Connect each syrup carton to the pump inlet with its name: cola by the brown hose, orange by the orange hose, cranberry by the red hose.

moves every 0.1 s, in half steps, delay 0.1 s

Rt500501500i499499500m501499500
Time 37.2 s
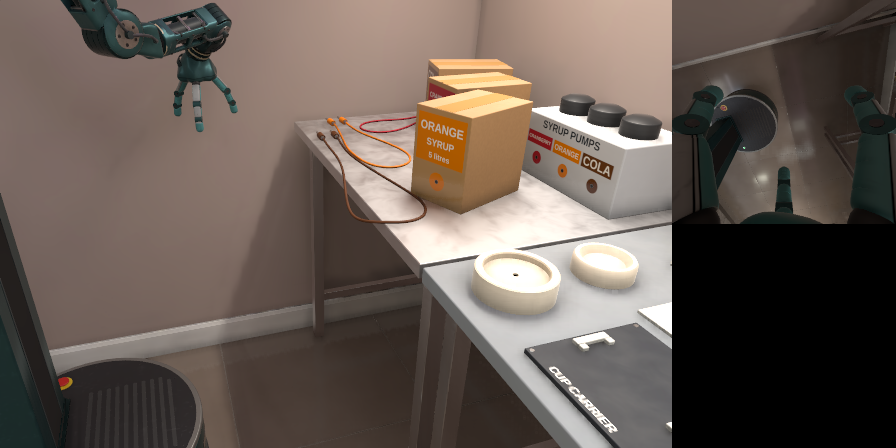C526 R417589589503600506591500458148t500416653i573542653m427542653e394530524

Rt500506500i492496501m508496501
Rt500525506i476486506m524486506
Rt500536507i476486505m524486505
Rt500536504i476486503m524486503
Rt500540497i476486500m524486500
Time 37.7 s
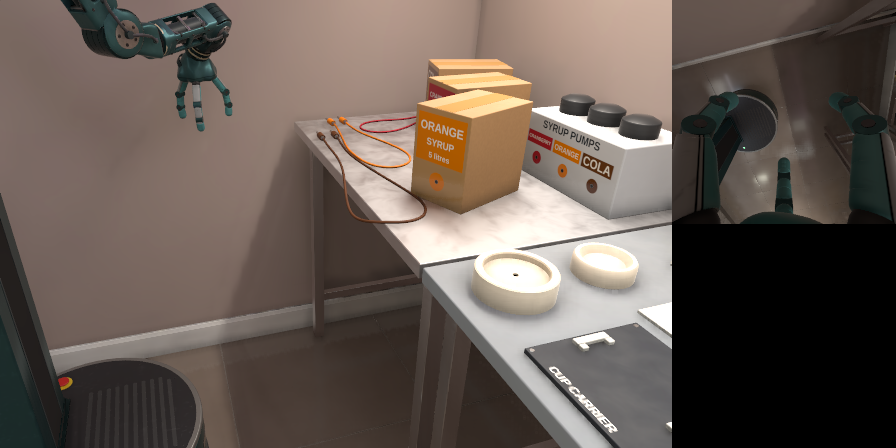C526 R417589589503600506591500458107t500439658i554531657m446531657e394530524

Rt500542488i477487497m523487497
Rt500540481i482489496m518489496
Rt500536475i488493495m512493495
Rt500530472
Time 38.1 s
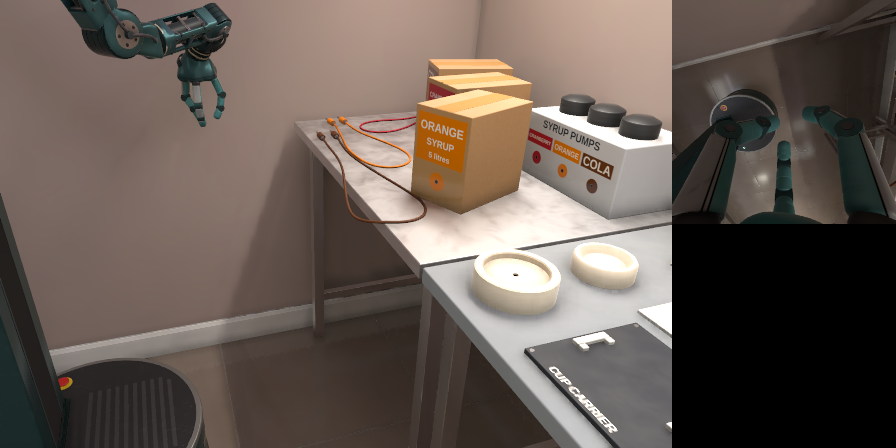C526 R417589589503600506591500458030t500492648i527516656m473516656e394530524

Rt500523476
Rt500517480
Rt500509484
Rt500504490
